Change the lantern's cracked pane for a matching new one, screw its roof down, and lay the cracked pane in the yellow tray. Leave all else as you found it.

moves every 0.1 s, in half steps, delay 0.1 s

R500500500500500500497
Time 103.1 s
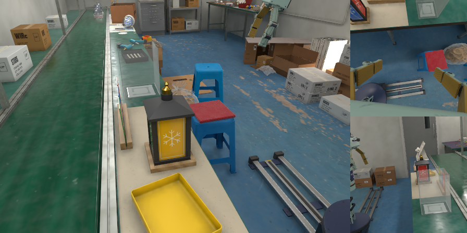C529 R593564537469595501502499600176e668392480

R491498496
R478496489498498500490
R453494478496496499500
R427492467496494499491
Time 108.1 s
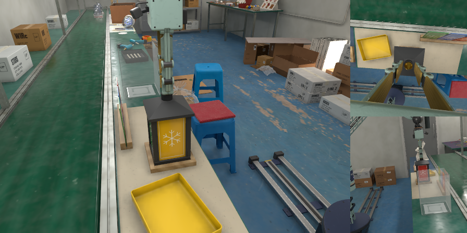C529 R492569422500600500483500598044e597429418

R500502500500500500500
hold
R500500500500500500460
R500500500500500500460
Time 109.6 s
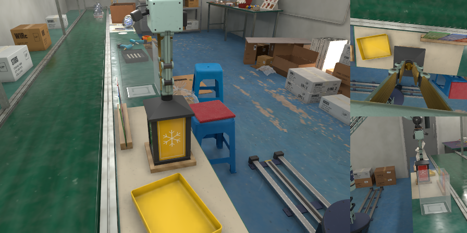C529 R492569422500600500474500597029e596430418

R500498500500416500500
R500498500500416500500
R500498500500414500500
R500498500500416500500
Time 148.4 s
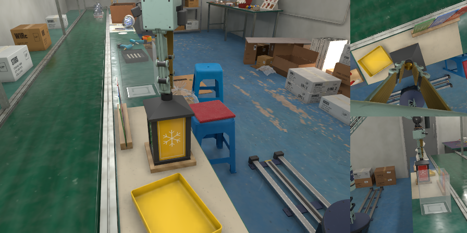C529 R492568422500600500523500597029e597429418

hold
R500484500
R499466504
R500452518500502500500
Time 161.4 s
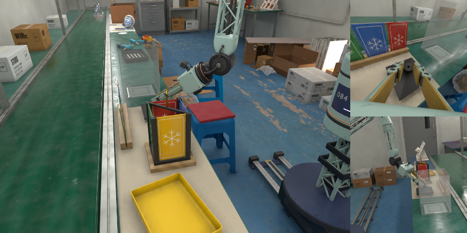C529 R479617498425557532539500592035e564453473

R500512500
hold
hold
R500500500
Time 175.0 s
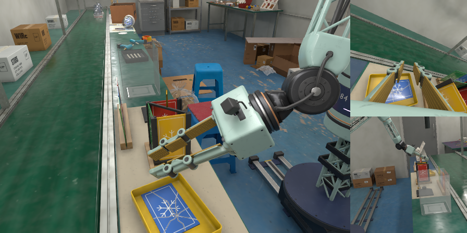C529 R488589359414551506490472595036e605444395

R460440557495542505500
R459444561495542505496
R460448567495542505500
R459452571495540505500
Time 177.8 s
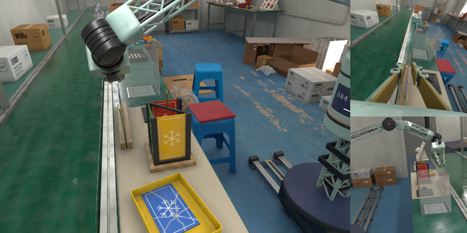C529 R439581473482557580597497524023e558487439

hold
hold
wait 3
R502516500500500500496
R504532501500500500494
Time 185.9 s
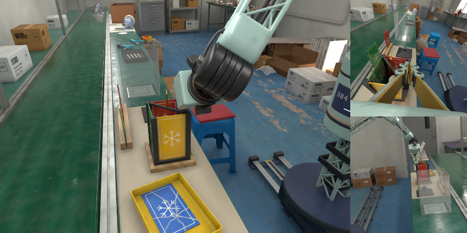C529 R505587426481557580597500524002e589455405

hold
hold
R500504500500500500510
hold
hold
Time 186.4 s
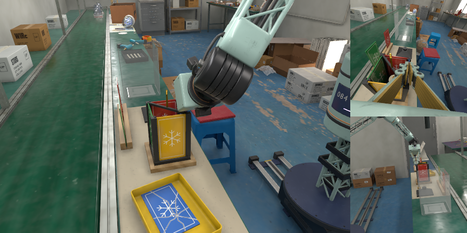C529 R505588426481556580597500524002e588455405

hold
hold
hold
R500492500
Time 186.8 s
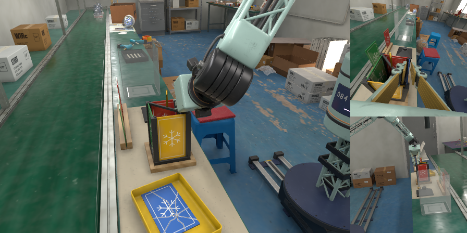C529 R505588426480556580597500524016e588456405

R500478500
R498458508500498500503
R498440520500492500500
R496440542500484500508
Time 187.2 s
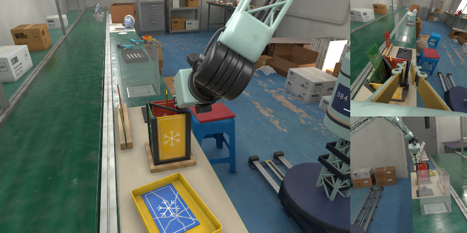C529 R505584426480556580597500524016e590452406

R491458565498474500500
R485478585498468500507
R485488595500466500500
R485494593500464498505
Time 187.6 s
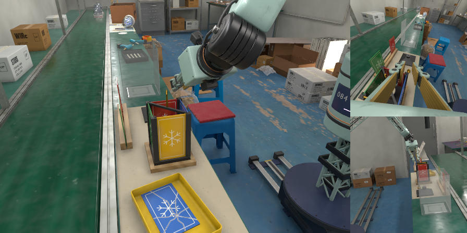C529 R503575439466556575591500541031e595436416

R485502593498464498500
R485510593498464500506
R483520593498464500500
R482532588498466498506
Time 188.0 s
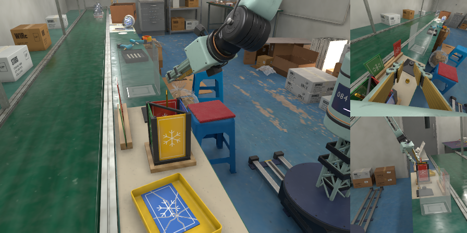C529 R499575459448556564578500563043e596425431

R481540584498468498500
R480548580498468500504
R478554579498470500500
R476562577498470500504
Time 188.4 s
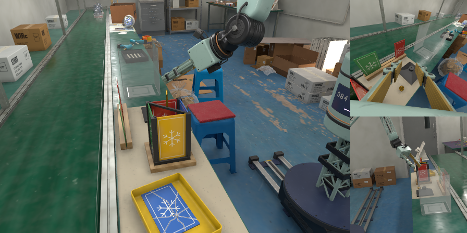C529 R495582476435557550560499580053e590424448

R476572569498472500500
R477576561498476500500
R479578543498484500500
R482570527498490500500
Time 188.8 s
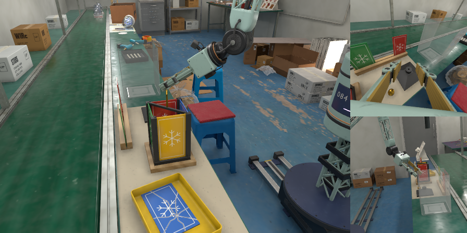C529 R490597491427558537544499590057e578433465

R485554513
R490534508500498502500
R495516503
hold
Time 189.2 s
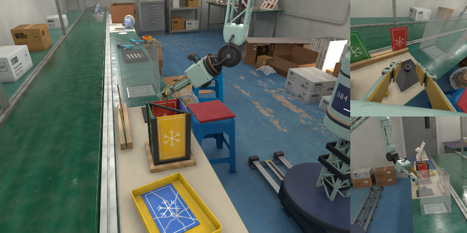C529 R487609495426558533540499592057e570443470

hold
hold
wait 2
R493510503
R487518505
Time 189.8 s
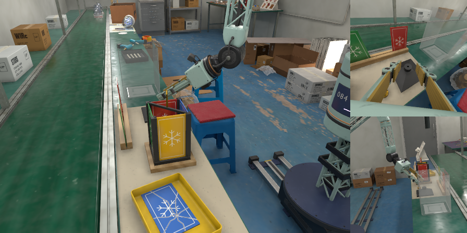C529 R487609495425558533540500592057e570444470

R475532511
R471538514
R471538514
R477532512
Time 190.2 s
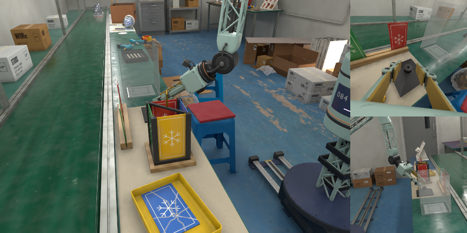C529 R482616497426558533540499591057e566449471

R484520509
R489516506
R495506503
R498502502
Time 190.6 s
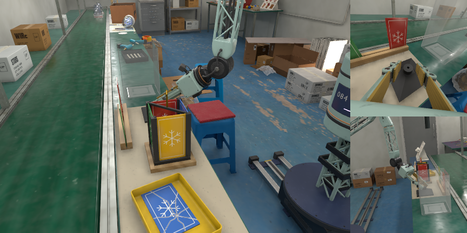C529 R479620499426558533540499592057e563455473

hold
R500500500500500500460
R500500500500500500460
R500498498500500500460
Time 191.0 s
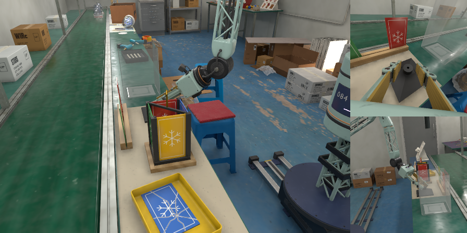C529 R479621499425558533540500592055e563455473

R500500500500500500460
R500500500500500500464
hold
hold
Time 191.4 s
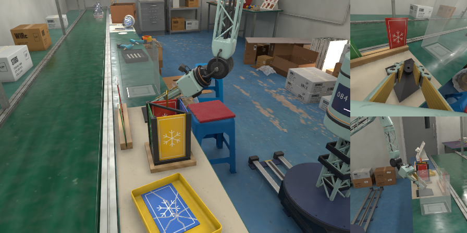C529 R479620499425558533540500592034e563455473

hold
R500486500
R500468500
R500442500
R500424500
R500406498
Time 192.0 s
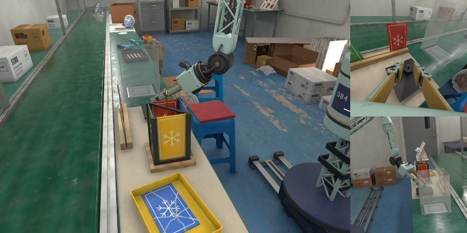C529 R478614499425558533540500592034e566450474

R501394494
R503392484
R505394475
R506402458
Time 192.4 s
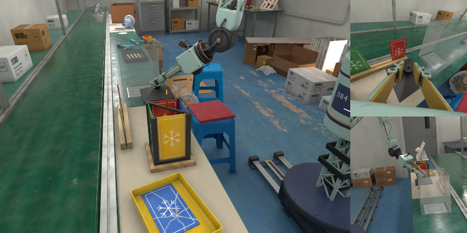C529 R479593498425558533540500592034e578431474

R509408447
R511412437
R514414433
R513420427
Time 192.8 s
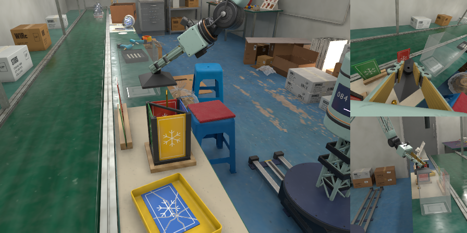C529 R481573487425558533540500592034e592416468

R514424421
R516434413
R517446407
R516458401
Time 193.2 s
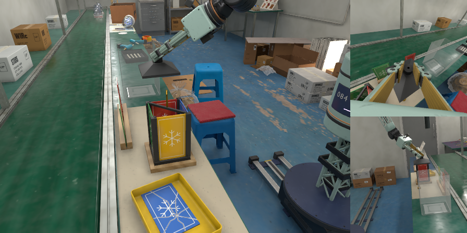C529 R484557471426558533540500592034e604406459

R519468398
R520480394500498500500
R520490394
R518496391
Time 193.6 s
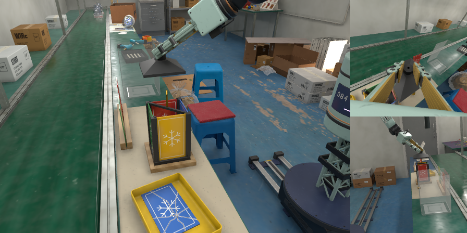C529 R488550450426558533540499591034e612403448

R520498394
R518500404500498502500
R516506422
R510516451
